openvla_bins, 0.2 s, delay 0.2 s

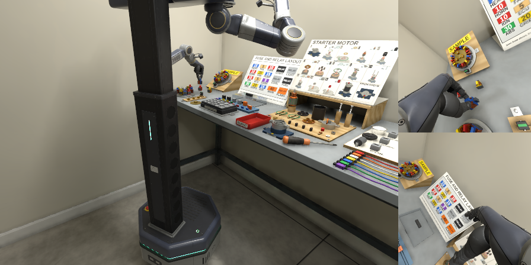R 415 -497 1189, 1 91 40, 50 -35 79, 96, tips 15 -12 123, 21 106 124, 4 106 125, -13 107 122, -28 104 102. L 5 -394 1607, 4 89 45, -62 38 -69, 0, tips 15 -37 125, 17 -55 126, 7 -45 63, -10 -42 57, -22 -41 51. Base. Camera 1267, -1 -91 -40

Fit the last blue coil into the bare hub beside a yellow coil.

128 128 128 128 128 128 255 128 128 128 128 128 128 128 128 128 128 128 128 128 128 128 97 125 137 128 175 148 0 128 128 128 128 128 128 128 128 128 128 128 128 128 128 128 128 128 128
